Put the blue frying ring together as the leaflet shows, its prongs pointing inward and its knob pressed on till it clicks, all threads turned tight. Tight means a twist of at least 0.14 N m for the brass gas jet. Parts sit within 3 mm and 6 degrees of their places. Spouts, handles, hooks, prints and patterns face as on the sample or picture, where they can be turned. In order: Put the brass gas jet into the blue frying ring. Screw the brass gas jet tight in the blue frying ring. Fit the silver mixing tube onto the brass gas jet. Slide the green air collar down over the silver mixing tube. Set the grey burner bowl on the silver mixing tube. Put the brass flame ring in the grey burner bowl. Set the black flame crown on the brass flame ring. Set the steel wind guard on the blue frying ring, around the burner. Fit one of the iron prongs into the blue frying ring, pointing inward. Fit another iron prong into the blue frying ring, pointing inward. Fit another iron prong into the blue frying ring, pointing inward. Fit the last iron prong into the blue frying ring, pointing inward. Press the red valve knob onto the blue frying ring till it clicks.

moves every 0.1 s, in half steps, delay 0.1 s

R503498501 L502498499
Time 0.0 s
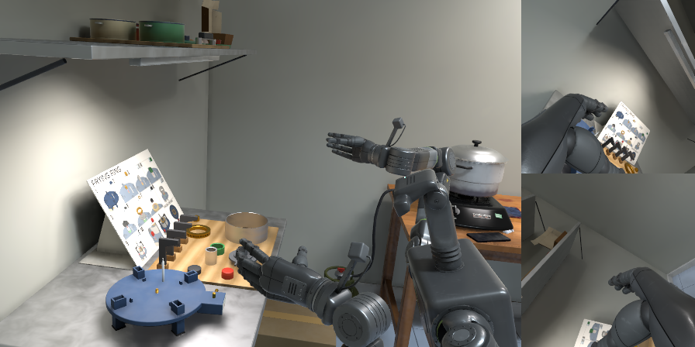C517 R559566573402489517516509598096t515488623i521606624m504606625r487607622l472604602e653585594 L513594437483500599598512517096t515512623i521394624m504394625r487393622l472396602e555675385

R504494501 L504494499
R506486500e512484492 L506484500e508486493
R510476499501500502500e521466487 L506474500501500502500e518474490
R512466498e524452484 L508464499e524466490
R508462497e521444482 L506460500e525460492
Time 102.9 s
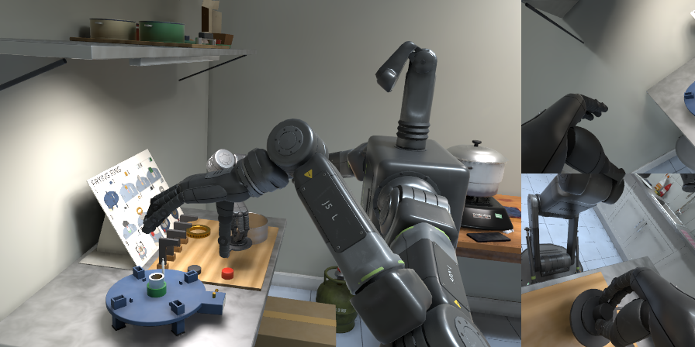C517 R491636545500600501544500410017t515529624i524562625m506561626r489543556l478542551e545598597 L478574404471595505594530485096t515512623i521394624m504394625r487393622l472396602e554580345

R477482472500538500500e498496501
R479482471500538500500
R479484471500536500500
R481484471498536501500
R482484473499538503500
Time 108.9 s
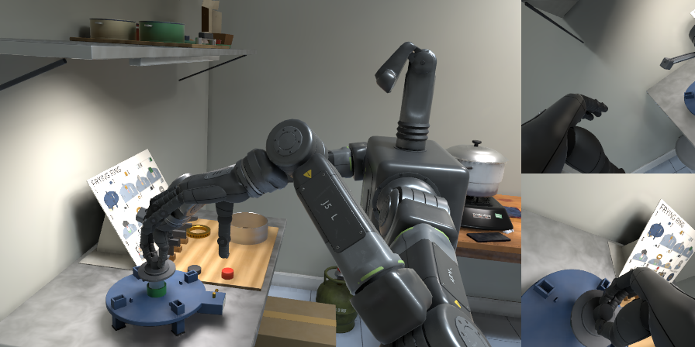C517 R446629486501600503426499567017t515529624i524562625m505560626r489543556l478542551e509583533 L478574404471595505594530485096t515512623i521394624m504394625r487393622l472396602e554579345

R503496503496498501500
R504494505491494503500e501496525
R505492507487490505500e499488539
R505492509483488506500e502496546
R505496507484488503500e503504537
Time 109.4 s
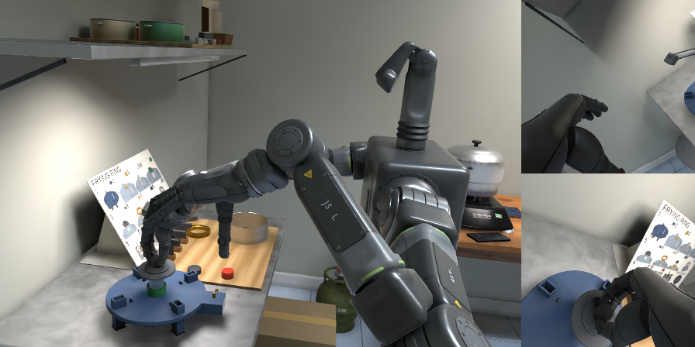C517 R446628486498600496423501563017t515529624i524562625m505560626r489543556l478542551e509582538 L478574404471595505594530485096t515512623i521394624m504394625r487393622l472396602e554579345

R501498504
R502504499
R502506499
R504506501
R503506503
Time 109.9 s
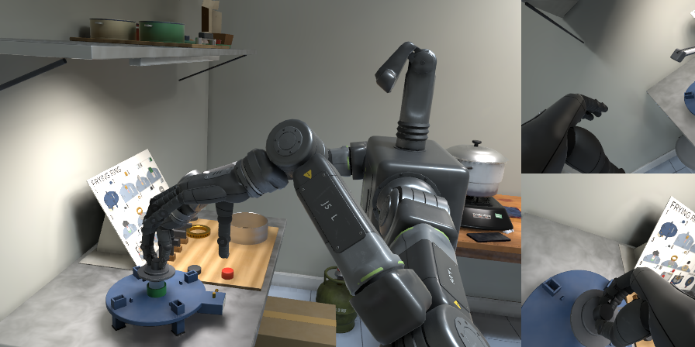C517 R446630486498600491420504560017t515529624i524562625m505560626r489543556l478542551e510583543 L478574404471595505594530485096t515512623i521394624m504394625r487393622l472396602e554579345

R503506503
R503506501
R503504501
hold
hold
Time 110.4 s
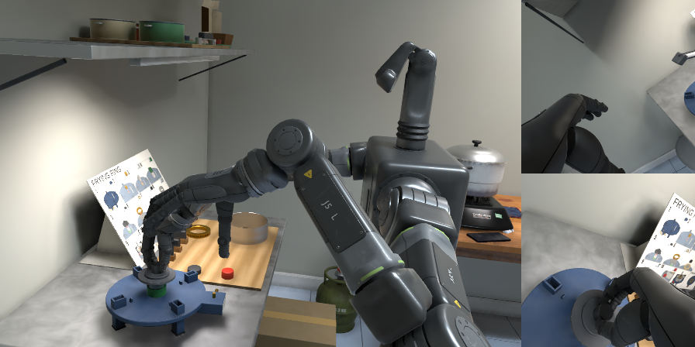C517 R446632486498600491420504560017t515529624i524562625m505560626r489543556l478542551e510585543 L478574404471595505594530485096t515512623i521394624m504394625r487393622l472396602e554579345

R503502503t501517495i498491497m500492497
Rt500503499i500499499m500499499
Rt500499500i500501500m500501500
Rt500499500i500501500m500502500
Rt500499500i500502500m500502500
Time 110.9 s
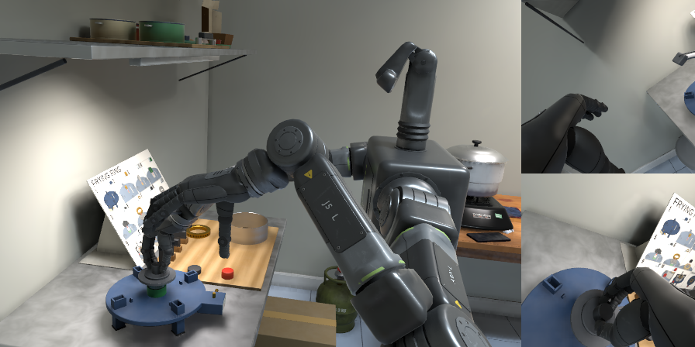C517 R446633486498600491420503560021t515527625i524564625m505561626r489543556l478542551e510585543 L479574404471595505594530485096t515512623i521394624m504394625r487393622l472396602e554579345

Rt500498500i500502500m500503500
Rt500494500i500508500m500509500r500499502l500499502
Rt500489500i500513500m500514500r500499504
Rt500486500i500516501m501519500l501498505
Rt500485500i500517500m501523499r500499506l501499504
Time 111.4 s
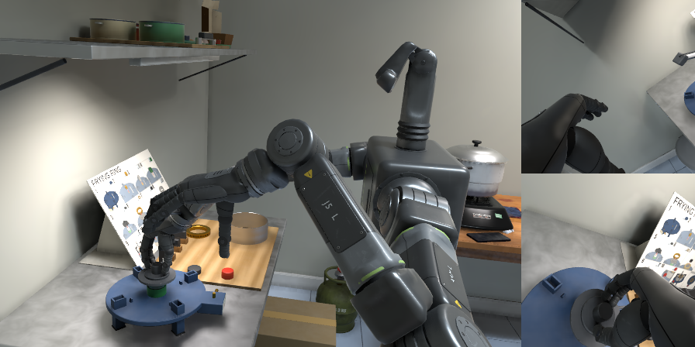C517 R447633486498600491420504560041t515518625i524575625m505573625r490542559l478541553e510585544 L479574404471595505594530485096t515512623i521394624m504394625r487393622l472396602e554579345

Rt500484500i500517500m501519499l500500503
Rt500483500i500517500m500515500r500499505l500500502
Rt500483499i500516499m500513501r500500502
Rt500488498i500510498m500511500r500500502l501500501
Rl501500501
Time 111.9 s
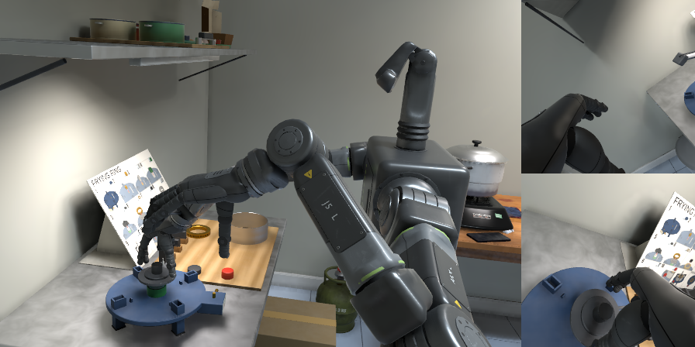C517 R446633486498600491420504560096t515491624i524603625m506602626r490540565l478540558e510585544 L478574404471595505594530485096t515512623i521394624m504394625r487393622l472396602e554579345

hold
R501490502l500499501
R501476502
R502458506501500502500
R505442513l501500501
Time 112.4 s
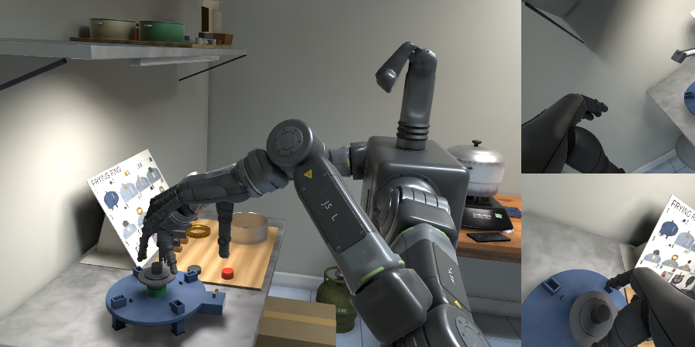C517 R446630486497600491420504560096t515488623i524601626m506607625r490540566l478539559e510584544 L478574404471595505594530485096t515512623i521394624m504394625r487393622l472396602e554579345

R506440534499500504500
R510464569501500510500e508482565
R511492596503502516500e520494591
R513506608502502518500
R514510603502500518500
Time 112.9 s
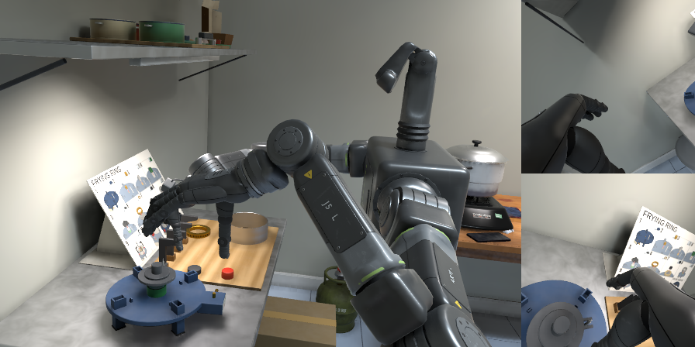C517 R448621502488599493421495561096t515488623i524601626m506607625r490540566l479539560e512580557 L479574404471595505594530485096t515512623i521394624m504394625r487393622l472396602e554579345

R514514603502500518500
R512514600504502518500
R513516602503502516500e552506579
R512516604503502514500e557502577
R512516606503502509500e560502572
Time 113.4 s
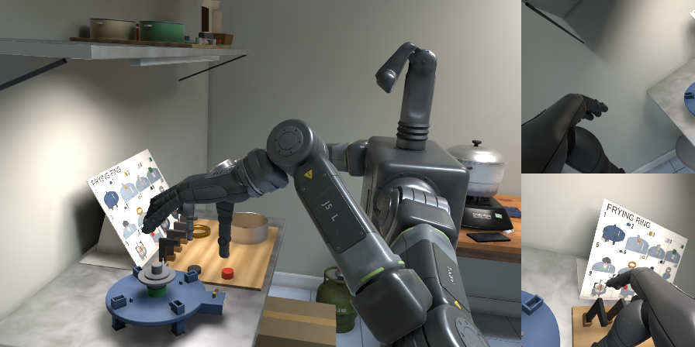C517 R450625530472596496423481561096t515488623i524601626m506607625r490540566l479539560e524583582 L478574404471595505594530485096t515512623i521394624m504394625r487393622l472396602e554580345

R511516602502502506500e558502562
R508516601503502501500e558500556
R508516605e559494551
R509516603502502493500
R509516603502502489500
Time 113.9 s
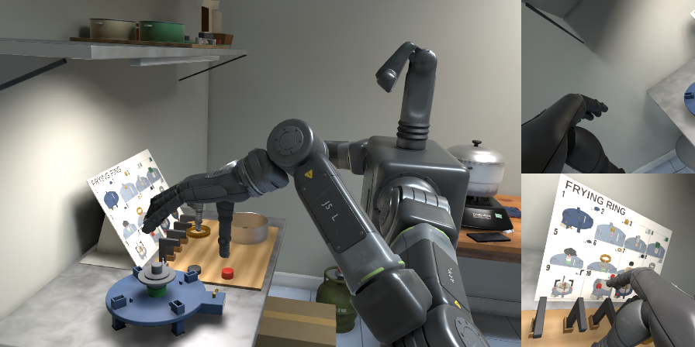C517 R452630558470595498425477562096t515488623i524601626m506607625r490540566l479539560e540583598 L479574404470595505594530485096t515512623i521394624m504394625r487393622l472396602e554580345

R507516602502502487500
R505520604500502483500
R505526598500500481500e525486517
R505534598501500480500
R505544592501502480500
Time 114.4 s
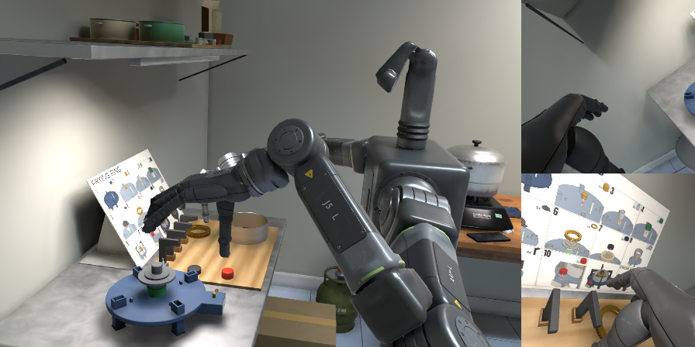C517 R454636585485599499423488562096t515488623i524601626m506607625r490540566l479539560e551581606 L479574404470595505594530485096t515512623i521394624m504394625r487393622l472396602e554580345

R505556579500502481500
R503562561501500485500
R501558538502500489500
R500548519
R500532506501502497500
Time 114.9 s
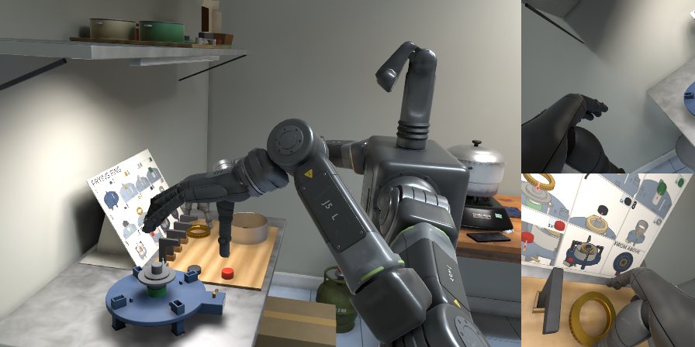C517 R455651601499600500422499563096t515488623i524601626m506607625r490540566l479539560e551584605 L479574404471595505594530485096t515512623i521394624m504394625r487393622l472396602e554580345

hold
R502502499500500500500
hold
hold
R500502500t500504501i500499499m500495500
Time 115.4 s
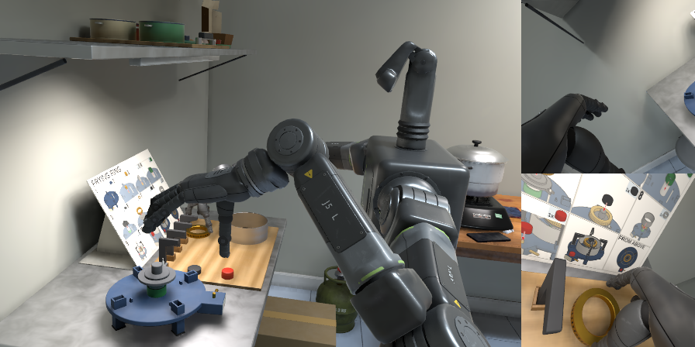C517 R456655602500600500422500563096t515488623i524601626m506607625r490540566l479539560e550586604 L479574404470595505594530485096t515512623i521394624m504394625r487393622l472396602e554580345

R498506501i500498499m500494500
R500512500t500504501i500499499m500494500
R500512500t500507500m500494500
R500512500t500506500i500496499m500494500
R500508500t500505500i500495500m500494500e495498498
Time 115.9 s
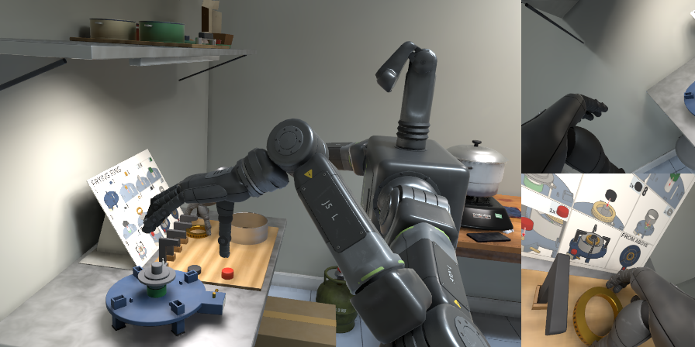C517 R455657602500600500422500563087t515496624i523598625m506598625r490540566l479539560e549587604 L479574404471595505594530485096t515512623i521394624m504394625r487393622l472396602e554580345

R500504500t500500501i500494500m500495500
Rt500508501i500496501m500497500r500500499
Rt501521501i500492501m500493500r500500497l500500498
Rt502533499i499487501m500488499
Rt502533499i499484501m500486499r500500497l501500497
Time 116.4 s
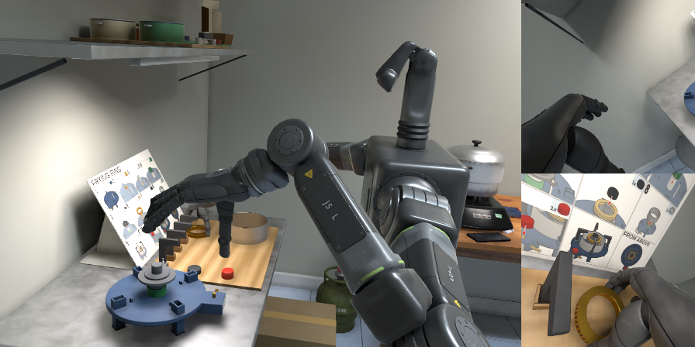C517 R455658602500600500422500563081t515498624i524594625m506595625r490540565l479539559e549586604 L479574404470595505594530485096t515512623i521394624m504394625r487393622l472396602e554580345

Rt501532499m500485499r500500497
Rr500500497l501501497
Rr500500497
R500498500r500500497l500500498
R500484500r500501497l500500498
R500464500
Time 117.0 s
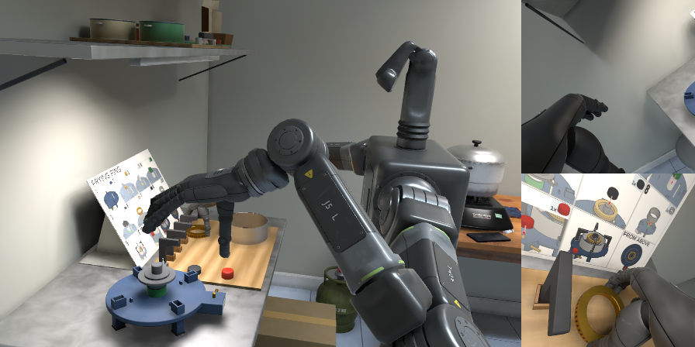C517 R455658602500600500422500563080t515499625i524594625m506595625r490540560l479540554e549586604 L479574404471595505594530485096t515512623i521394624m504394625r487393622l472396602e554580345

R500436500500496500500r500501498l500501498
R501412497500494500500
R501400485500488500500
R500398470500480500500r500501499l500501499e510462511
R498408452500476500500e502464506
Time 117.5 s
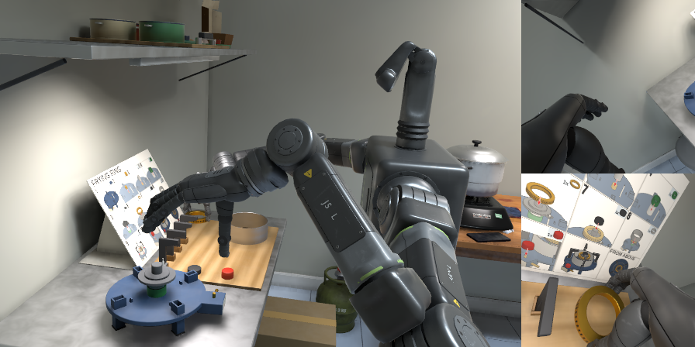C517 R455641600500600500419500559080t515499625i524594625m506595625r490541557l478541552e551580606 L478574404471595505594530485096t515512623i521394624m504394625r487393622l472396602e554580345

R495418434498474501500e494468500
R494436417498472501500i498484501r499501499e487480494
R493448409500468500500e481486490
R492464401500466500500e474488486
R493476398500466500500e471492483
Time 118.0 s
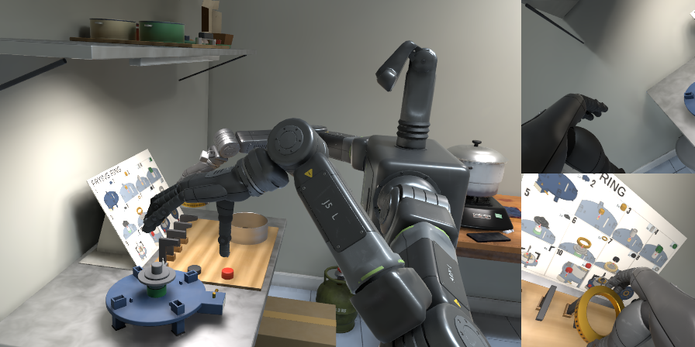C517 R454622582500600500407500537080t515499625i524595625m506595625r490543556l478542551e549573606 L479574404470595505594530485096t515512623i521394624m504394625r487393622l472396602e554580346

R495482396500466500500e467494480
R493482398498466501500
R493490396499464498500
R493488396500464500500
R493490398498464501500
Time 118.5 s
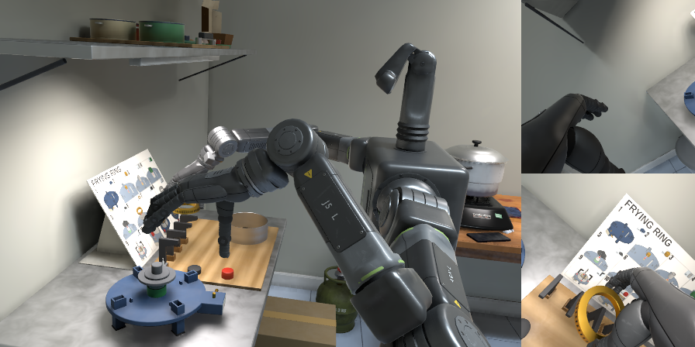C517 R451618554500600500400500505080t515499625i524595625m506595625r489543556l478542551e540572600 L479574404471595505594530485096t515512623i521394624m504394625r487393622l472396602e554580345

R493488398498464501500e459498462
R493488396500464500500e457492458
R493488398500466500500e455496452
R495492398500466500500e457500450
R495488398498468501500e457498445
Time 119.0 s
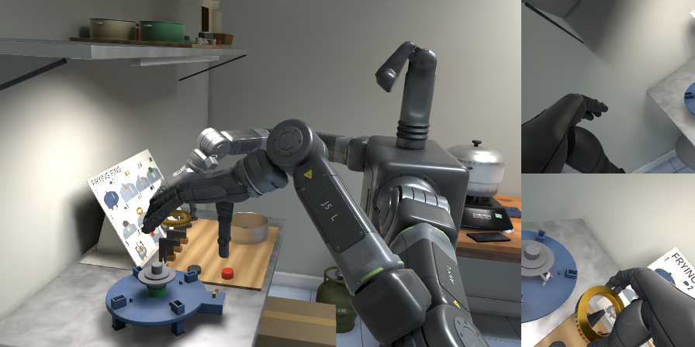C517 R449616526501600500404501472080t515499625i524595625m506595625r489543556l478542551e528572589 L478574404471595505594530485096t515512623i521394624m504394625r487393622l472396602e554580345

R495494398498468501500e458500441
R494502400498470501500e461506438
R495514402500472500500e464512434
R497526408500474500500e468518433
R498544424498478501500e475528443
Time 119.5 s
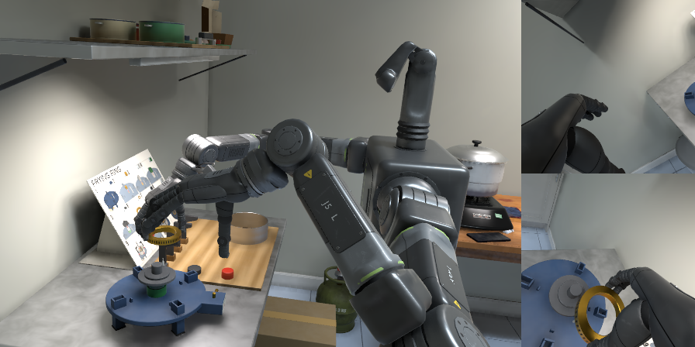C517 R447617498501600500416501445080t515499625i524595625m506595625r489543556l478542551e517573572 L478574404471595505594530485096t515512623i521394624m504394625r487393622l472396602e554580345

R498552448499484503500e485530459
R501550474499490503500e495528479
R501534491499494503500
R503516501
hold
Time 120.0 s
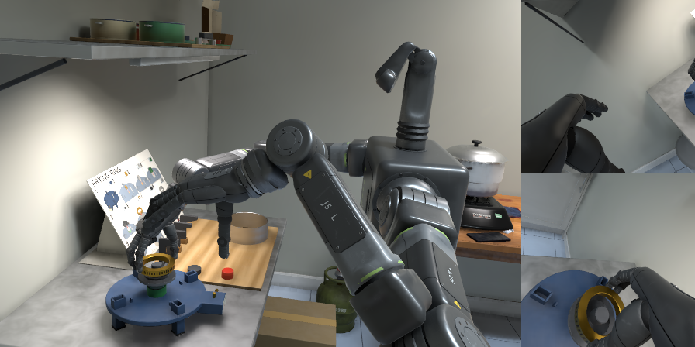C517 R446630485500600500425500434080t515499625i524595625m506595625r489543556l478542551e514580563 L478574404471595505594530485096t515512623i521394624m504394625r487393622l472396602e554579345

hold
hold
hold
Rt501531499i498483501m501485500
R503494503
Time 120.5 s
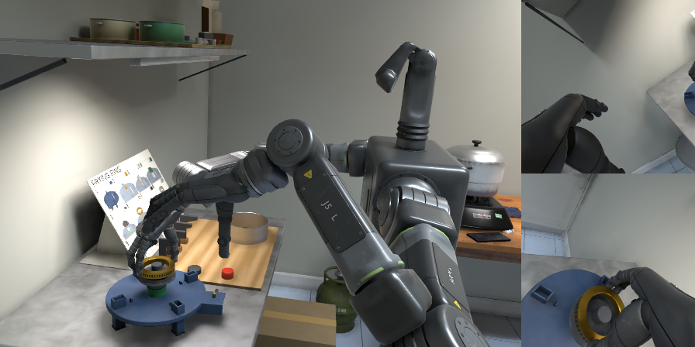C517 R446630485500600500425500434080t515499625i524595625m506595625r489543556l478542551e514580563 L478574404471595505594530485096t515512623i521394624m504394625r487393622l472396602e554580345

hold
hold
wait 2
R503498503
R501500504
R502502506501500502500
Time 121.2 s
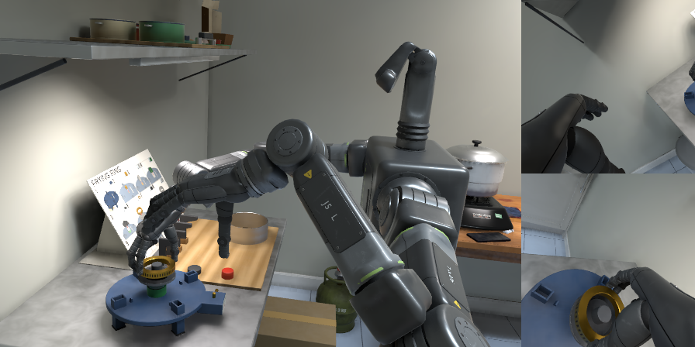C517 R446630485500600500425500434080t515499625i524595626m506595626r489543556l478542551e514580563 L478574404471595505594530485096t515512623i521394624m504394625r487393622l472396602e554579345

R503502503
R503504503
R501504502
R501504502
R503504501
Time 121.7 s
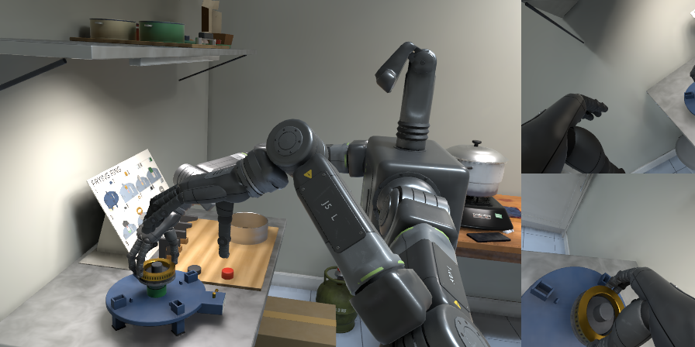C517 R446633486499600500425500434080t515499625i524595626m506595626r489543556l478542551e514581563 L478574404471595505594530485096t515512623i521394624m504394625r487393622l472396602e554579345

R503504503
R503502503
R503500501
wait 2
Rt501516501i499492501m501492500
Rt500499500i500499500m500499500
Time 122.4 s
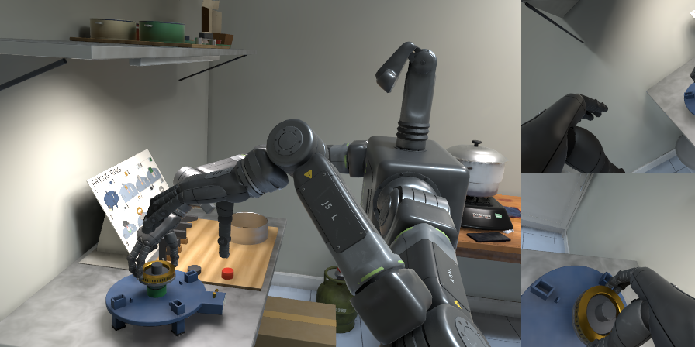C517 R446634486499600500425499434082t515498624i524595626m506595626r489543556l478542551e514582563 L478574404471595505594530485096t515512623i521394624m504394625r487393622l472396602e554579345

Ri500501500m500501500
Rt500499500i500502500m500502500
Rt500499500i500502500m500502500
Rt500498500i500502500m500503500
Rt500496500i500504500m500505500r500500503l501498502
Ri500504500r500499504l501497503
Rr500498507l500498505
Rl500499504
R503490501r500501503
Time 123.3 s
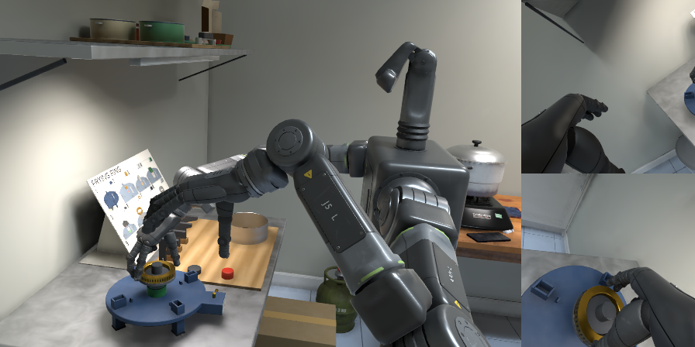C517 R446634486499600500425500434095t515492624i524602625m506602626r490541560l478539554e514582563 L478574404471595505594530485096t515512623i521394624m504394625r487393622l472396602e554579345

R503472501r500500502l501500502
R508456516499496504500r500500502l501500502
R517452541501490508500
R525462565503482514500l500500502
R533480580504474518500r500499501e542492581
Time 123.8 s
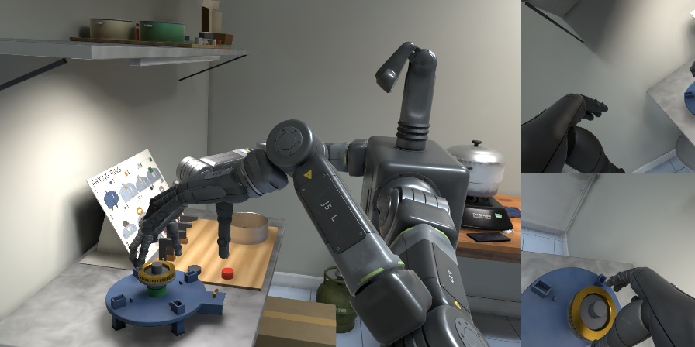C517 R447627489496600500427498432095t515492624i524602625m506602626r490541565l479539558e515579568 L478574404471595505594530485096t515512623i521394624m504394625r487393622l472396602e554579345

R535496585505470520500e551500584
R534502583507468519500e551508573
R533508580508468516500e553508566
R531514582508466512500
R530522583510464505500
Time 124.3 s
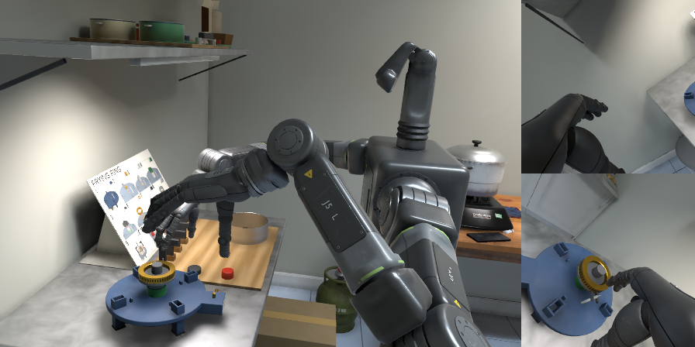C517 R455625511479598502449491414095t515492624i524602625m506602626r490540566l478539560e529580588 L479574404470595505594530485096t515512623i521394624m504394625r487393622l472396602e554580345

R530534583510464499500
R526550573509466495500
R519566555506470494500
R510564535505478496500
R504552518503486497500
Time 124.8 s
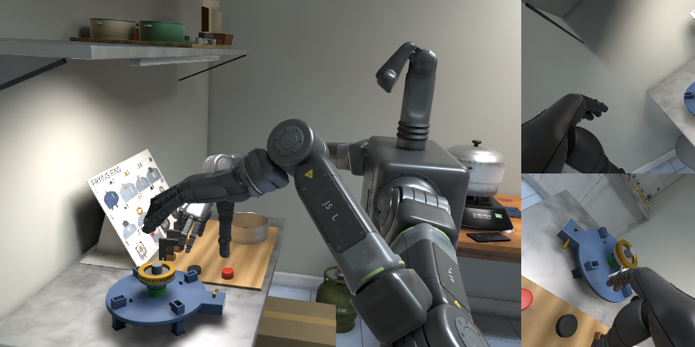C517 R462637530478598503478498402095t515492624i524602625m506602626r490540566l478539560e538585597 L479574404470595505594530485096t515512623i521394624m504394625r487393622l472396602e554580345

R502532506
R503514501502498499500
hold
hold
R501500502t500503500i500497500m500498500
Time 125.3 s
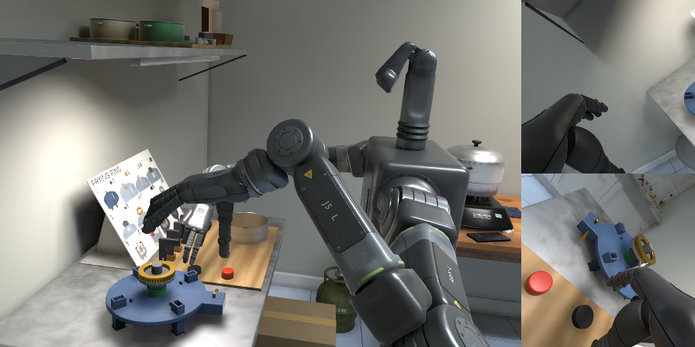C517 R463645532479598503485500401095t515492624i524602625m506602626r490540566l478539560e538589596 L479574404471595505594530485096t515512623i521394624m504394625r487393622l472396602e554580345

R501504502t500505500i500495500m500496500
R500508500i500495500
R500510500t500504500i500496500m500496500
R501510502t500505500i500496500m500496500e500498500
R501510504t500505500i500496500m500496500
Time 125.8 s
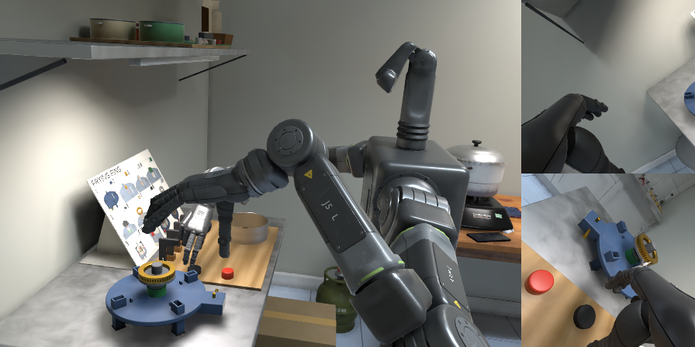C517 R463647532480598503485500401083t515498624i524595626m506597626r490540566l478539560e538590595 L479574404471595505594530485096t515512623i521394624m504394625r487393622l472396602e554580345

R501510502t500505500i500496500m500496500
R503514501t500505500i500496500m500496500
R503514501t500505500i500496500m500495500
R501514502t500504500i500496500m500495500
R501514502t500504500i500496500m500495500
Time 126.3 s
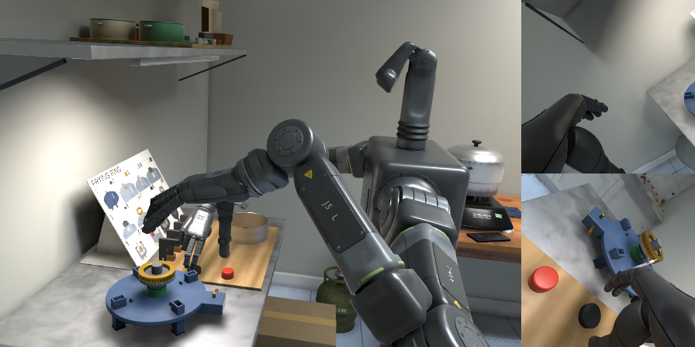C517 R463651532479598503484500401068t515506624i524588626m506590626r490540566l478539560e538591595 L479574404471595505594530485096t515512623i521394624m504394625r487393622l472396602e554580345

R500514500t500504500i500496500m501495500
R500512500t500504500i500496500m501495500
R501512502t500504500i500495500m500495500
R501512502t500504500i500495500m500495500
R503512501t500504500i500495500m500494500
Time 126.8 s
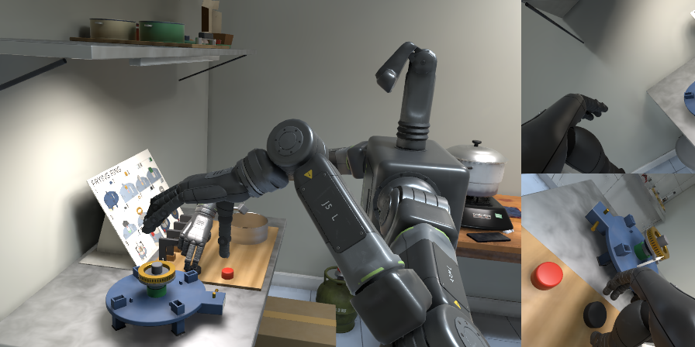C517 R462655532479598503484500401055t515512624i524581626m506582626r490540566l478539560e538593594 L479574404471595505594530485096t515512623i521394624m504394625r487393622l472396602e554580345

R503510501t500504500i500495500m500494500
R503510501t500504500i500495500m500494500
R500508500t500504500i500495500m500494500
R500506500t500504500i500494500m500494500
R501502502t500504500i500494500m500494500
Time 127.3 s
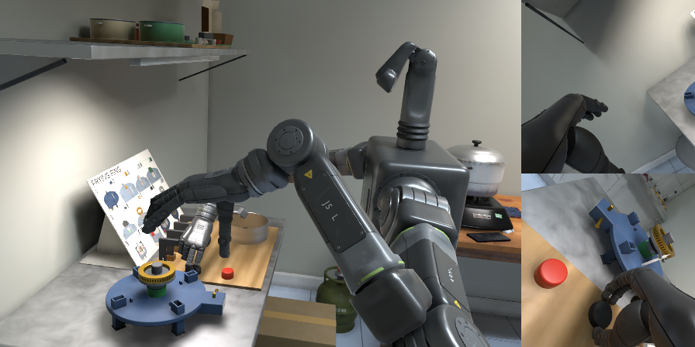C517 R462658532480598503484500401040t515518624i524573626m506572626r490540566l478539560e538594593 L479574404471595505594530485096t515512623i521394624m504394625r487393622l472396602e554580345

Rt500499500i500494500m500494500
Ri500497500m500499500
Rt501509499i499497499m500496498r500500499l501501499
Rt501520496i499495498m500494497r500500497l501500497
Rt502525494i499491497m499491496l501500497
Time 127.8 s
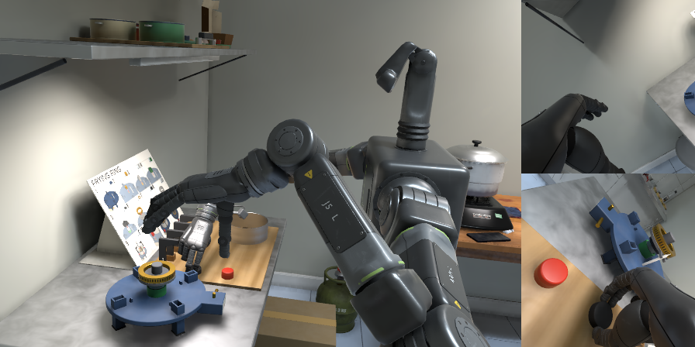C517 R462658532479598503484500401035t515519625i524569625m506568625r490540565l479539559e538594593 L479574404471595505594530485096t515512623i521394624m504394625r487393622l472396602e554580345

Rm499490496r500500497l501500497
Ri499489497m500488496r500500497l501501497
hold
Rr500500497l500500498
Rl500500498
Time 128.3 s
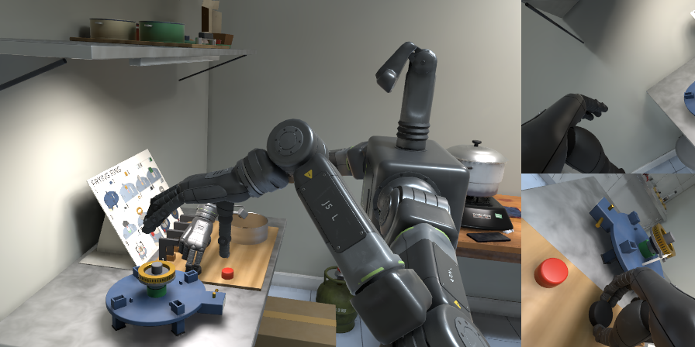C517 R462658532479598503484500401032t515521624i524568625m507568625r490540560l479540554e538594593 L479574404471595505594530485096t515512623i521394624m504394625r487393622l472396602e554580345

Rr500501497l500500498
hold
Rr500501498l500501498
R500500500
hold
Rr500502499l500501499
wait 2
R501484502500502500500
R499466498500504500500
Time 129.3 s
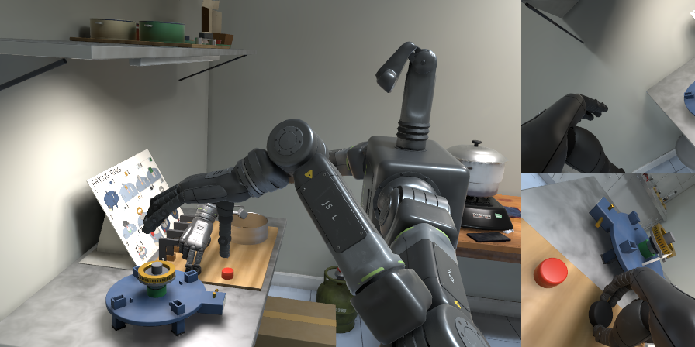C517 R462658532479598503484500401032t515521624i524568625m507568625r490543556l478542550e538595593 L479574404471595505594530485096t515512623i521394624m504394625r487393622l472396602e554580345

R497442491500512500500e497466510
R495426480500520500500e493456509
R490420465500530500500
R485424452500534500500
R482432443500536500500
